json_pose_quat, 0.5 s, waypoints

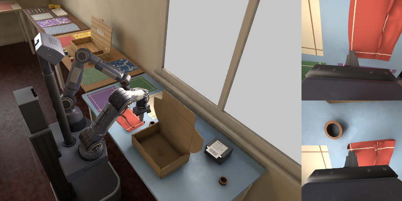R 440 -147 23, 0 0 -100, -100 -5 0, 0. L 431 39 22, 0 0 -100, -100 -4 0, 0. Base. Camera -163 -1043 1070, 47 62 -63, 81 -58 3
{"right": {"position": [0.440, -0.147, 0.023], "rotation": [0.000, -0.723, 0.691, 0.001], "gripper": 0.000}, "left": {"position": [0.431, 0.039, 0.022], "rotation": [0.001, 0.721, -0.693, -0.001], "gripper": 0.000}, "base": [0.000, 0.000, 0.000]}

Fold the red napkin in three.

{"right": {"position": [0.429, -0.147, 0.016], "rotation": [0.001, -0.723, 0.691, 0.002], "gripper": 0.031}, "left": {"position": [0.420, 0.039, 0.016], "gripper": 0.031}}
